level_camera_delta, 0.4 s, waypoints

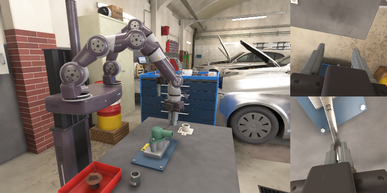R 140 343 835, -3 100 1, -74 -3 67, 12. L 123 250 1103, 0 100 0, -92 0 40, 60. Base. Camera 433, 0 23 97, 100 2 0

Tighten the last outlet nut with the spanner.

R512498488499509497488 L500500498501501501500 B500500500
